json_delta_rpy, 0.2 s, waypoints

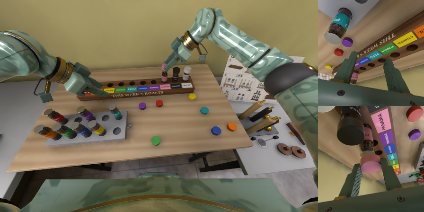R 601 -38 144, 5 60 -80, -100 8 0, 35. L 447 223 144, 31 -38 -87, 79 61 2, 49. Base. Head 0 56. Camera 162 0 451, 56 0 -83, 0 -100 0

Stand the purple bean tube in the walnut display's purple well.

{"right": {"position": {"x": 0.1, "y": -0.6, "z": 0.2}, "grip": 0.22}, "left": {"position": {"x": -35.8, "y": 40.9, "z": -1.2}, "rotation": {"roll": 3.7, "pitch": 3.6, "yaw": -1.1}}}
